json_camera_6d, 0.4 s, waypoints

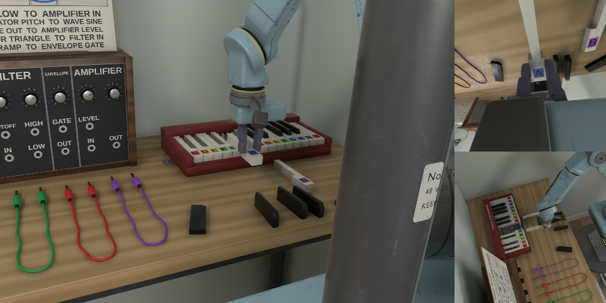R 35 -10 871, -4 93 38, 91 -12 39, 21. Camera 415, 4 -93 -37
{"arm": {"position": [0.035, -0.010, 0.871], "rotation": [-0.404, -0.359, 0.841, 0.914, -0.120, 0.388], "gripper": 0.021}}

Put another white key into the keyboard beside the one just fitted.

{"arm": {"position": [0.025, -0.072, 0.984], "rotation": [-0.429, -0.350, 0.833, 0.903, -0.129, 0.411], "gripper": 0.000}}
